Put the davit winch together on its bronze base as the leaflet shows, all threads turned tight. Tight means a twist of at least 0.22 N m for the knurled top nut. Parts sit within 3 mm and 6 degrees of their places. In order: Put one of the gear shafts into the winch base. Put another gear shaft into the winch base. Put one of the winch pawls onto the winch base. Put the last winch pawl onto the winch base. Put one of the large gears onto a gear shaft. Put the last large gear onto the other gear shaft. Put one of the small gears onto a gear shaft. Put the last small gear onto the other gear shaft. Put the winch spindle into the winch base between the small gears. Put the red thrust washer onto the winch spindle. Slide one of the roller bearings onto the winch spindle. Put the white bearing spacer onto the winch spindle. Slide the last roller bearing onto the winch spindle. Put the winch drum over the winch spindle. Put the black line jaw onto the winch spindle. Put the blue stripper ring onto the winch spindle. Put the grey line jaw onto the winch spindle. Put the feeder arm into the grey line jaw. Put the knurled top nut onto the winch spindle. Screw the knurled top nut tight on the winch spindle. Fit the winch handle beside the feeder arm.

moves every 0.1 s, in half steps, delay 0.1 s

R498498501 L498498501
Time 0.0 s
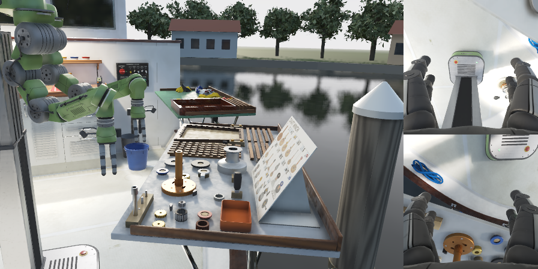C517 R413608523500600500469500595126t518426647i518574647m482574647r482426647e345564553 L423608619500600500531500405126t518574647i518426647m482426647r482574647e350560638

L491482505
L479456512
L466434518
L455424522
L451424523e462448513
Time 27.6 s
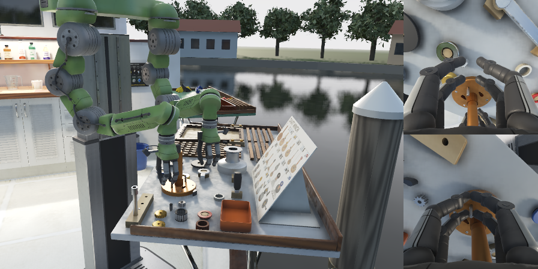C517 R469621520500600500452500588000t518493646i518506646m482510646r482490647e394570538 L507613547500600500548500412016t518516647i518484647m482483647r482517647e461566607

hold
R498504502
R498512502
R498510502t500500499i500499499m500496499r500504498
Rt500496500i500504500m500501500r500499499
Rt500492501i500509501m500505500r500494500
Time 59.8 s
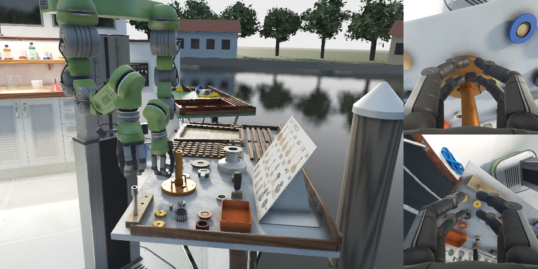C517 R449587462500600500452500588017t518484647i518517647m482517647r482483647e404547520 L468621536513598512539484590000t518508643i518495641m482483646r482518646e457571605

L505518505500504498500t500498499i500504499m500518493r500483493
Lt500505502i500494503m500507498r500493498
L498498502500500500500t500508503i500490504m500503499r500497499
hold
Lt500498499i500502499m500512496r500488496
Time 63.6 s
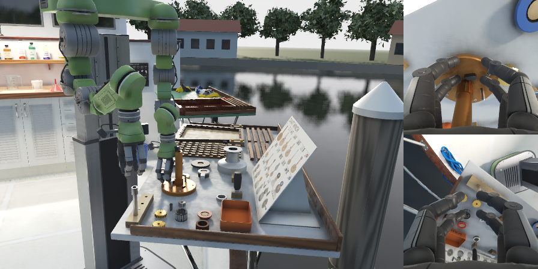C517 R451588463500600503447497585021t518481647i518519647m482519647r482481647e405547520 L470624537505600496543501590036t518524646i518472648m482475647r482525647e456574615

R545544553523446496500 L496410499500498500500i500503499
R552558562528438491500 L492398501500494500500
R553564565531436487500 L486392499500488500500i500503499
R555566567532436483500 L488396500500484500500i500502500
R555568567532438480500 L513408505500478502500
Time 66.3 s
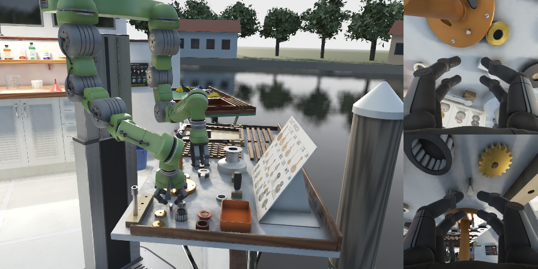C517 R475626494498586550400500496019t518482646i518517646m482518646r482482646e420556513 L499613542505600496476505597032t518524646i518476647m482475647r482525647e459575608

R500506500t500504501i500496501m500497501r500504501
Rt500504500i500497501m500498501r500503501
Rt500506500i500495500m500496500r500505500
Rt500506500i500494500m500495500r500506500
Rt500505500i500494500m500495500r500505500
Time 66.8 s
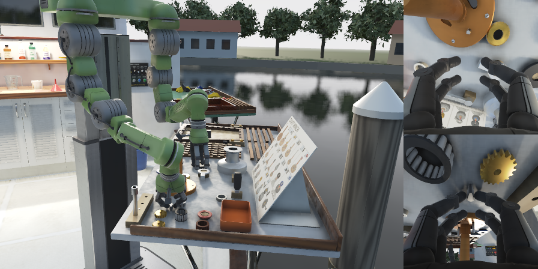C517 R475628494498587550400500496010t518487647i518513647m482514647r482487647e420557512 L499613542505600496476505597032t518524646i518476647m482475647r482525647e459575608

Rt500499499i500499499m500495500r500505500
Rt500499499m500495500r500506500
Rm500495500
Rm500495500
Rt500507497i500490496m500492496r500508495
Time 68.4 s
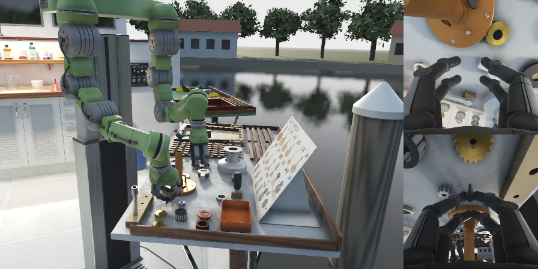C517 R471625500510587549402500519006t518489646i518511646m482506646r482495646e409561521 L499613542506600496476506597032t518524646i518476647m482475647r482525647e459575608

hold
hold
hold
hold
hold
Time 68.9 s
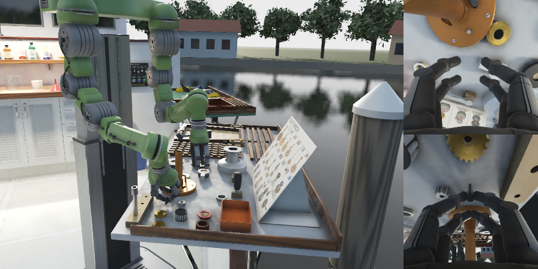C517 R472626500510586549402500520006t518489646i518511646m482506646r482495646e409561521 L499613542505600496476505597032t518524646i518476647m482475647r482525647e459575608

R496498501
hold
hold
hold
R500500502
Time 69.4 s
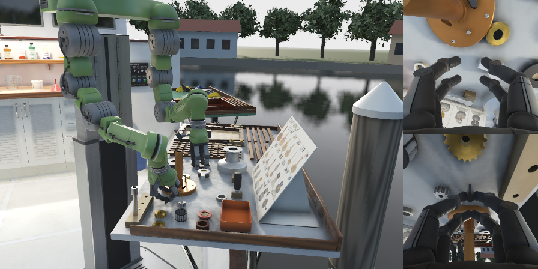C517 R471625500510586549402500520006t518489646i518511646m482506646r482495646e409561521 L499613542505600496476505597032t518524646i518476647m482475647r482525647e459575608

R500502502
R500506502
R498510502
R498512502
R500508502
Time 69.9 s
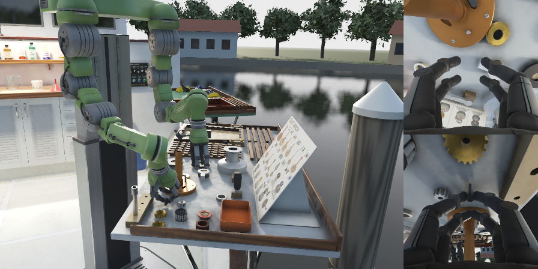C517 R471627500510586549402500520006t518489646i518511646m482506646r482495646e409562521 L499613542505600496476505597032t518524646i518476647m482475647r482525647e459575608

hold
hold
R498500502
hold
Rt500508497i500489495m500490495r500511495 L512494512502500500500t500506500i500494500m500494500r500506500
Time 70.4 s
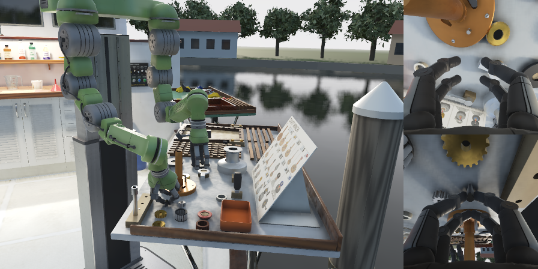C517 R471628500510586549402500520006t518489646i518511646m482506646r482495646e409562521 L499613542505600496476505597032t518524646i518476647m482475647r482525647e459575608

Rt500501500i500499500m500499500r500501500 L537486529504500503500t500507500i500493500
Rt500499500i500501500m500501500r500499500 L561482544505500507500
Rt500498500i500501500m500501500r500498500 L573488554505498507500
Rt500498499i500502499m500502499r500498499 L562500548505500505500m500499500r500501500
Rt500498499r500498499 L539514532504500503500
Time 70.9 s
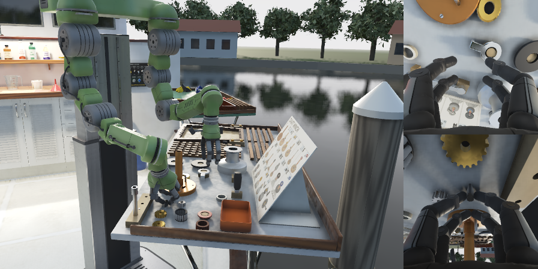C517 R471628500510586549402500520011t518486646i518513646m482508646r482493646e409562521 L513611553500600499476501597046t518531646i518469647m482470647r482530647e462572606

Rt500494500i500506500m500509500r500490500 L517516515
Rt500495501i500505501m500509501r500490501
R498488500498504502500t500498501
R498470502497512506500r500496501
R498464502493528515500m500502500 L498500502
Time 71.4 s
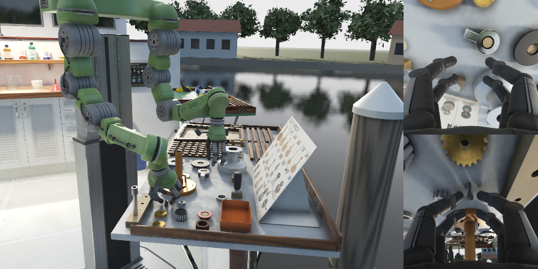C517 R471626500510587548403499524020t518482647i518518647m482517646r482483646e408562522 L515613554500600500476500597046t518531646i518469647m482470647r482530647e462573606

R497474504487550526500
R496484501484568532500t500494500i500505500m500506500r500494500
R492490501482574531500t500492500i500508500m500508500r500492500
R488492498482576529500i500507500
R488492498481578525500
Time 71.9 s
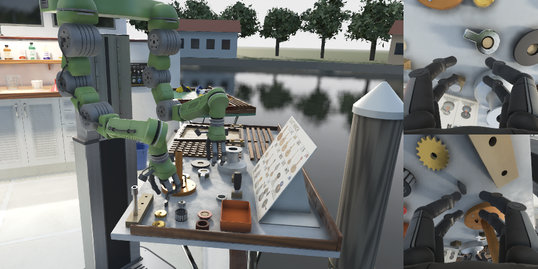C517 R470622499509595531428485568031t518476647i518523647m482523646r482477647e404563527 L515613555500600500476500597046t518531646i518469647m482470647r482530647e462573606

R488494498480580521500r500498500
R488494500481580517500
R488496500481578513500
R488498498482578509500
R488504498485564505500
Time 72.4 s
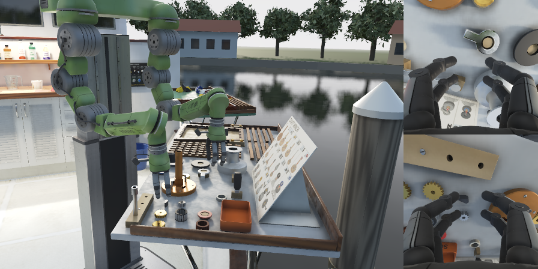C517 R467621497508600505499495600035t518474647i518526647m482526646r482474647e397567535 L515613554500600500476500597046t518531646i518469647m482470647r482530647e462573606

R490510498489542504500
R494512499494522501500
hold
R498502500500502500500
hold
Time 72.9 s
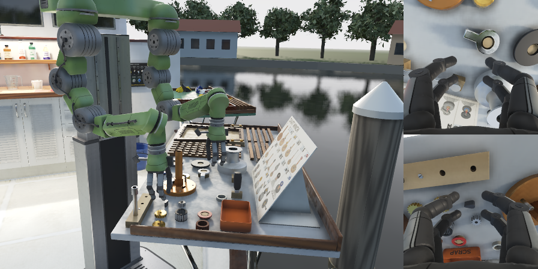C517 R466623497507600498520500598036t518474647i518526647m482526646r482474647e395568536 L515613554500600500476500597046t518531646i518469647m482470647r482530647e462573606

R500498502
hold
hold
L498498500
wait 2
L498500502
hold
R498502502
R498514498
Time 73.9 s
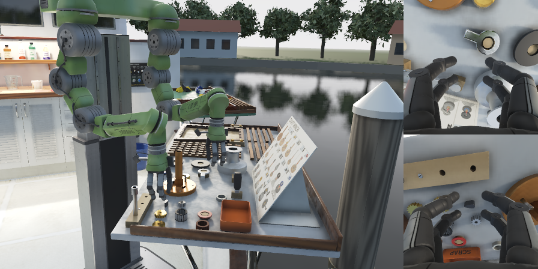C517 R466623497507600498520500598036t518474647i518526647m482526646r482474647e395568536 L515613554500600500476500597046t518531646i518469647m482470647r482530647e462573606

R499528496
R499532496500502500500
R498524498t500503500i500497500m500498500r500503500
R498514500t500509500i500491500m500492500r500509500
R498506502t500512500i500488500m500489500r500512500
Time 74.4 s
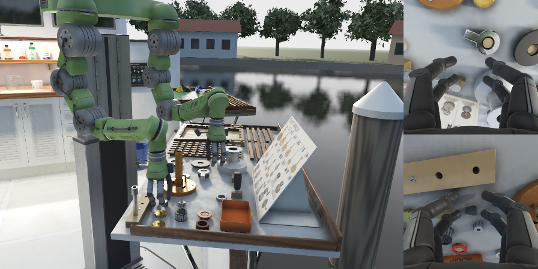C517 R466629496507600499521500598030t518478647i518523647m482524646r482477647e395570536 L515613554500600500476500597046t518531646i518469647m482470647r482530647e462573606

Rt500512500i500488500m500489500r500512500
Rt500505500i500494500m500495500r500506500
Ri500499499m500498499r500504498
Rt500503498i500495497m500492497r500510496
Rt500509496i500487494m500483494r500518493
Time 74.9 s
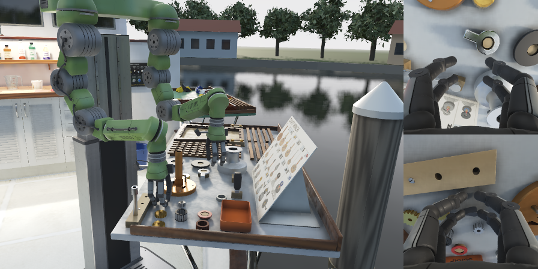C517 R466629496507600498521500598009t518488646i518513646m482519647r482483647e395570536 L515613554500600500476500597046t518531646i518469647m482470647r482530647e462573606

Rt500514493i500480490m500476489r500525488
Rm500475489r500525488
Rt500506497i500491496m500479492r500521491
Rt500498500i500502501m500490496r500511496
Rt500495502i500506503m500494498r500506498
hold
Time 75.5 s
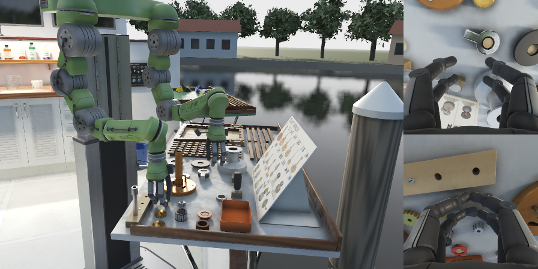C517 R466629496507600498521500598000t518491644i518507644m482519647r482484647e395570536 L515613554500600500476500597046t518531646i518469647m482470647r482530647e462573606

Rt500499500i500501500m500490497r500510497
Rt500507496i500490495m500481493r500519492
R500496502500498500500t500512494i500483491m500475489r500525488
R500476502500486500500i500485493
R500458502498470502500t500505498i500492496m500479491r500521491
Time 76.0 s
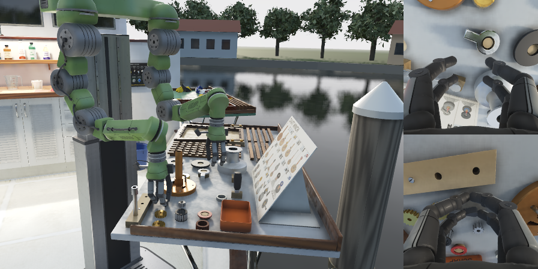C517 R466629496507600499519500598000t518493643i518505642m482518647r482484647e395570536 L515613554500600500476500597046t518531646i518469647m482470647r482530647e462573606

R504452503495450505500t500498501i500502501m500489496r500510496
R509460508493432507500t500495502i500507503m500494498r500506498e516474493 Le500502500
R520474512495424507500e520474491 Le500504500
R527486517494422509500t500499500i500501500m500490497r500510497
R533492520494422509500t500507497i500490495m500481493r500519493
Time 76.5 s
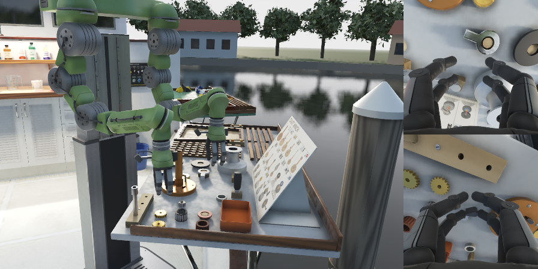C517 R469620497503600497467504594005t518489645i518510645m482519647r482484647e398565535 L515613554500600500476500597046t518531646i518469647m482470647r482530647e462573606

R533496520496422509500t500512494i500483491m500475489r500525489
R535498519499422508500i500486493m500475489
R533500520499424508500t500505498i500493497m500479492r500520491
R532498522498422510500t500498501i500503501m500489496r500510496
R531498522498422510500t500495502i500507503m500494498r500506498
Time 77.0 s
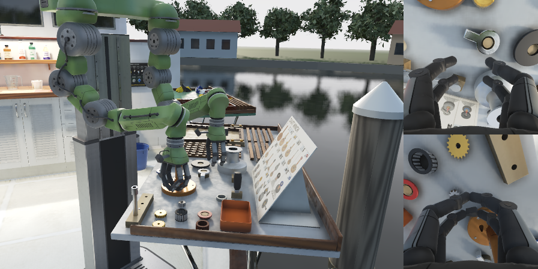C517 R479619503497600494410500544000t518492644i518505642m482518647r482484647e408560533 L515613554500600500476500597046t518531646i518469647m482470647r482530647e462573606

R530498524500422510500
R527498527502424511500t500499500i500501501m500490497r500510497
R522498533502424511500t500507497i500490496m500481493r500519493
R518500534502424511500t500512494i500483491m500475489r500525488
R513498537504422511500t500510495i500485492m500475489
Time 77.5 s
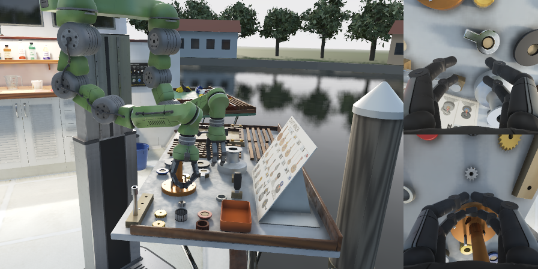C517 R485619510492599491402491483000t518492643i518506643m482519647r482484647e414557533 L515613554500600500476500597046t518531646i518469647m482470647r482530647e462573606

R511498539504422513500t500505498i500492496m500479491r500520491
R509498538506424513500t500498502i500503502m500489497r500510497
R507500538506426513500t500495502i500507503m500494498r500506498
R504508533506430513500r500506498
R505514527506438511500t500499500i500501500m500490497r500510496
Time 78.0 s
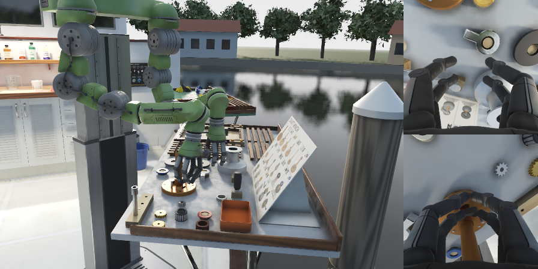C517 R488620519487598488437483425002t518490645i518508644m482519647r482484647e418554535 L515613554500600500476500597046t518531646i518469647m482470647r482530647e462573606

R503520519505460507500t500507497i500490495m500481493r500519492
R500522510t500512494i500483491m500474489r500525488
R497514506502496500500t500511495i500486493m500475489
R498506502t500505498i500493497m500479492r500521491
R498500500t500498502i500503502m500489497r500510497
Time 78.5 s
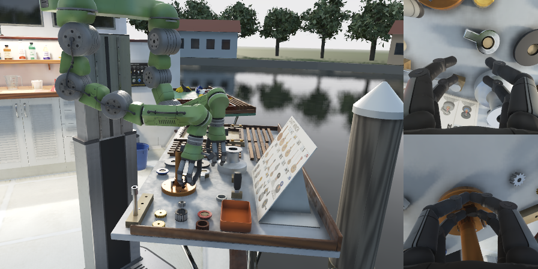C517 R488624523486598487458482411000t518493643i518505642m482518647r482484646e421554537 L515613554500600500476500597046t518531646i518469647m482470647r482530647e462573606

Rt500495502i500507503m500494498r500506498
hold
Rt500499500i500501501m500490497r500510497
Rt500507497i500490496m500481493r500519493
R498498498t500512494i500483491m500475489r500525488
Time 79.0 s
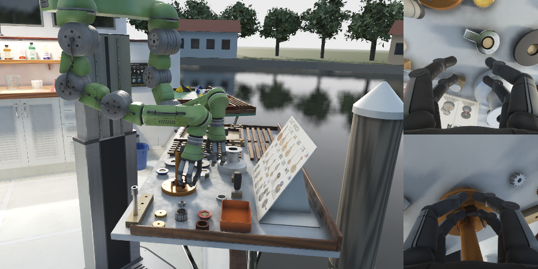C517 R488624522486598488458483411004t518489645i518510645m482519647r482484647e421554537 L515613554500600500476500597046t518531646i518469647m482470647r482530647e462573606

Ri500485492m500475489
Rt500505498i500492496m500479491r500521491
Rt500498501i500503501m500489496r500510496
Rt500495502i500507503m500494498r500506498
Rt500495502
R498500502t500501500i500498500m500487496r500513496
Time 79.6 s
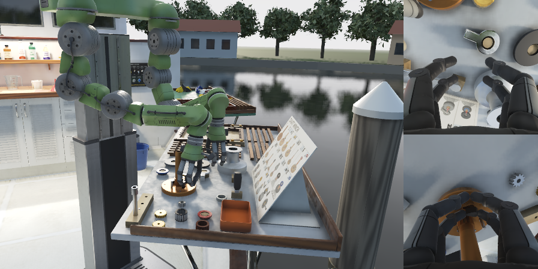C517 R488624522486598488458483411004t518489645i518510644m482519647r482484647e421554536 L515613554500600500476500597046t518531646i518469647m482470647r482530647e462573606

R500502502498500500500t500509496i500487494m500478491r500521491
R499502504496500499500t500512495i500483492m500475489r500525489
R499506504m500475489
R497508504t500502499i500496498m500483494r500517493
R499506504t500495502i500507502m500494498r500506498
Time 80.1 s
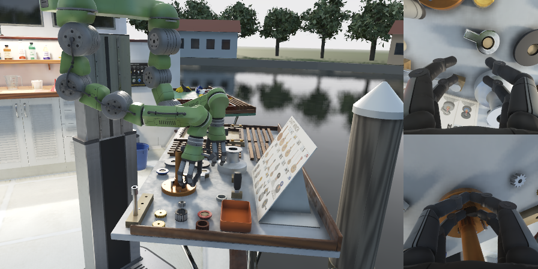C517 R489626523486598486458481411000t518493644i518505643m482518647r482484647e421554537 L515613554500600500476500597046t518531646i518469647m482470647r482530647e462573606

R501502506
R500502502511500496500i500506502
R496502497522500490500t500503498i500496498m500486495r500514495
R495502493523500488500t500510496i500486494m500477491r500522491
R495502495518500491500t500512495i500483492m500474489r500524489
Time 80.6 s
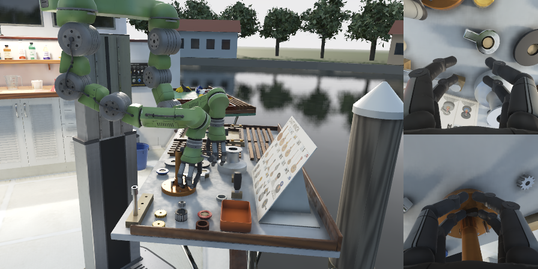C517 R489627523491600497457493410000t518492643i518506642m482519647r482485647e418556535 L515613554500600500476500597046t518531646i518469647m482470647r482530647e462573606

R496500497509500494500
Rt500502499i500496499m500483494r500516494
Rt500495502i500506503m500493498r500506498
Rt500494502i500507503m500494498
Rt500496501i500506502r500506498
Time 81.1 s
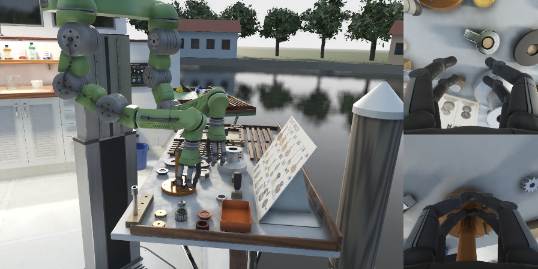C517 R489627523494600501457498410003t518490645i518508644m482519647r482484647e417556535 L515613554500600500476500597046t518531646i518469647m482470647r482530647e462573606

Rt500497500i500504501m500494498r500505498
Rt500494501i500507501m500498499r500500499
Rt500489501i500512501m500503499r500494499
Rt500488502i500512502m500505500r500493500
Rt500490501i500508501m500505500r500493500
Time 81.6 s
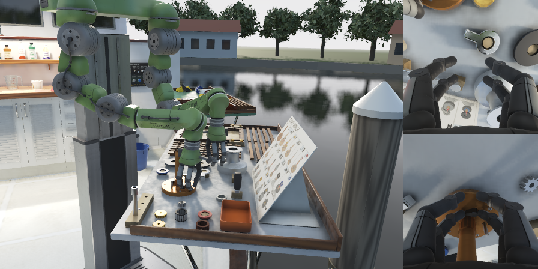C517 R489627523494600501457498410025t518480646i518521646m482521646r482479646e417556535 L515613554500600500476500597046t518531646i518469647m482470647r482530647e462573606

Rt500493501r500496500
Rt500495501m500501500
hold
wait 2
R500478490500498500500t500491500i500506500m500506500r500494500
R501460472500496500500t500486500i500510500m500510500r500491500e508476491 Le500502500
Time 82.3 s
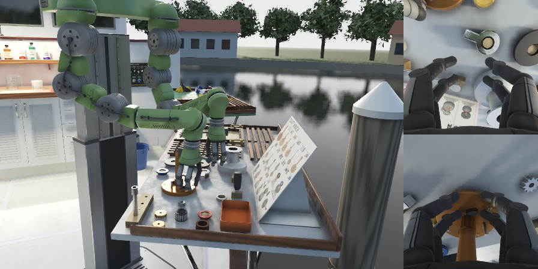C517 R489625522494600501457498410037t518472647i518525647m482525647r482474646e417556534 L515613554500600500476500597046t518531646i518469647m482470647r482530647e463573606

R506466436500492498500t500492500m500509500
R504486403500490498500t500498500r500495500
R492498389499490496500t500502500
R476498390499488496500t500502500
R449498399499488496500
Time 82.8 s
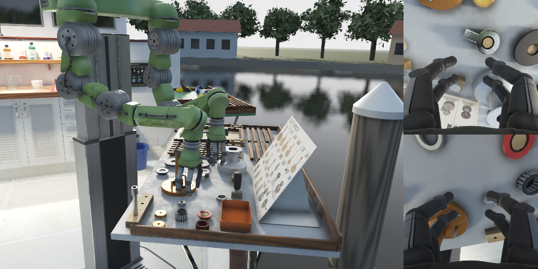C517 R488621499496600502465500406053t518465647i518534647m482534647r482467646e419552527 L515613554500600500476500597046t518531646i518469647m482470647r482530647e463573606

R434498408497488495500
R425502419497490495500
R430504430497490495500
R451512454498492498500
R478520478
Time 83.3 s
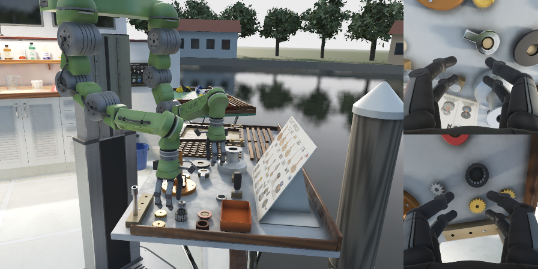C517 R473622479500600500473500404052t518466647i518534647m482534647r482467646e411552524 L515613554500600500476500597046t518531646i518469647m482470647r482530647e462573606

R493518493
hold
hold
hold
hold
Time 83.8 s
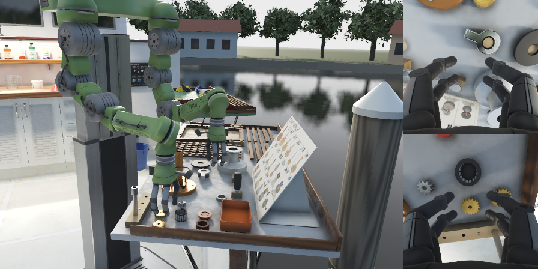C517 R472624478500600500474500403052t518466647i518534647m482534647r482466646e410554524 L515613554500600500476500597046t518531646i518469647m482470647r482530647e463573606

hold
R499514504t500502500i500497500m500497500r500503500
R499528504t500508499i500489498m500489498r500510498
R499530504t500503499i500496499m500496499r500504499
R500524502t500508498i500489498m500489498r500511498
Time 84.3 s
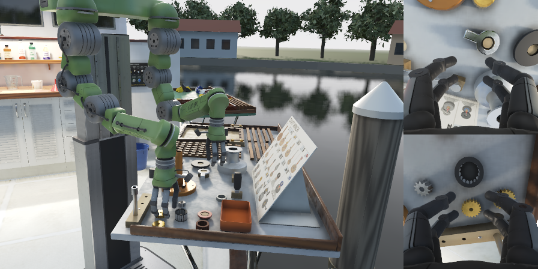C517 R472629478500600500474500403040t518471646i518527646m482527646r482473645e411555524 L515613554500600500476500597046t518531646i518469647m482470647r482530647e463573606

R498514502t500503500i500498501m500498501r500502501
R498506502t500508501i500493501m500493501r500507501
Rt500509501m500503501r500497501
hold
Ri500495500
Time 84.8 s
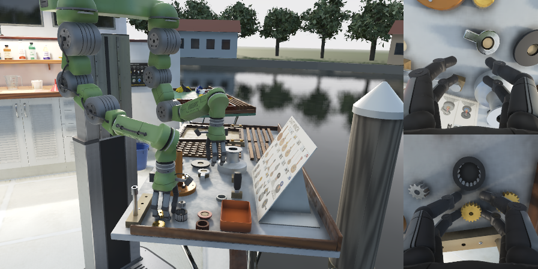C517 R472631478500600500474500403023t518481646i518521646m482526646r482474646e411556524 L515613554500600500476500597046t518531646i518469647m482470647r482530647e463573606

Rt500502499i500496499m500494499r500506499
Rt500507497i500488495m500485496r500516496
Rt500512495i500481492m500476493r500524493
Rt500512495i500481492m500476492r500524492
Ri500488496
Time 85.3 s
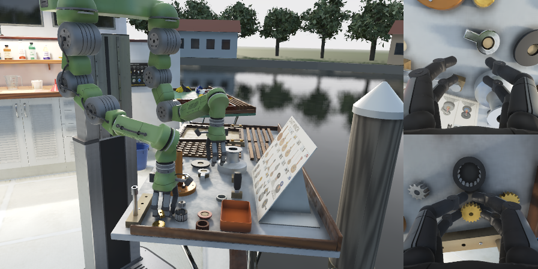C517 R472631478500600500474500403000t518492642i518504640m482524646r482476646e411556524 L515613554500600500476500597046t518531646i518469647m482470647r482530647e463573606

Rt500502500i500498500m500480494r500519494
Rt500495502i500507503m500491498r500509498
Rt500492503i500511504m500495499r500504499
hold
Rt500501499i500499499m500487496r500513496
R498496502500502500500t500510496i500487494m500478493r500522493
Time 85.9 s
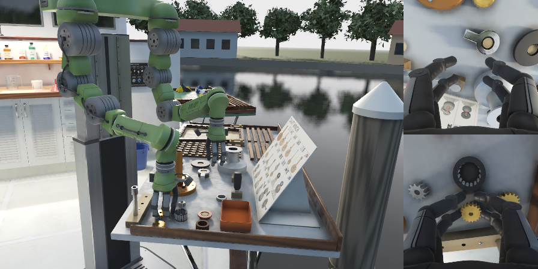C517 R472631478500600500474500403012t518485645i518513644m482524646r482475646e411556524 L515613554500600500476500597046t518531646i518469647m482470647r482530647e463573606

R498472502500514500500t500512495i500484493m500476491r500524491
R499446506498528498500t500508497i500489496
R501444529498548498500t500501500i500497500m500481494r500519494
R500458553500566500500t500495502i500507503m500491498r500509498
R499474569502574502500t500491503i500512504m500496499r500505499
